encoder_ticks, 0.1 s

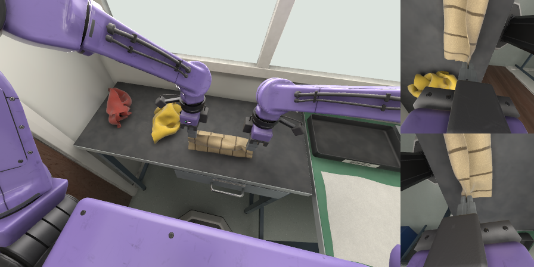R joints 124 33 56 116 -39 -81 2, 401 -98 872, -11 0 -99, 99 -1 -11, 3. L joints 149 9 31 115 -10 -59 -32, 402 101 884, -11 1 -99, -99 1 11, 2. Torso joints 657. Base. Head 12 58. Camera 117 14 1358, 52 11 -85, 21 -98 0
3460,2418,2684,3366,1603,1123,2068,3,3745,2154,2399,3362,1929,1375,1689,2,657,0,0,2048,2185,2708

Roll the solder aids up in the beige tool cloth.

3456,2405,2691,3313,1671,1076,2040,5,3729,2164,2406,3311,1977,1293,1686,0,657,0,0,2048,2185,2708
